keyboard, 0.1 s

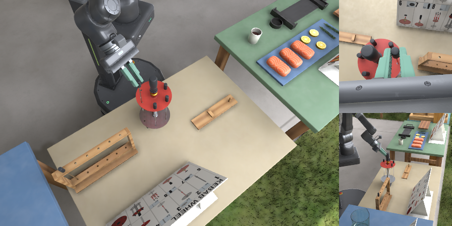R -85 620 426, 52 74 -42, -63 0 -77, 13. Base. Camera 1000, 3 89 45, 100 -3 0

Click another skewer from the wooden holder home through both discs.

> f20 w1 x13
